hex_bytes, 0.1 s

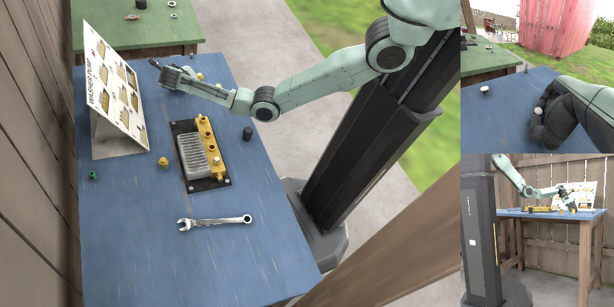R -114 965 1059, -28 90 33, 70 -5 72, 7, tips 22 38 128, 24 74 130, 8 52 89, -14 48 79. Base. Camera 1817, 9 80 60, 99 -11 0

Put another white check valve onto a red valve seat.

81E8057B4800800800FFF7FF8177F88007E57F88007FF7EF8008007F1800800800
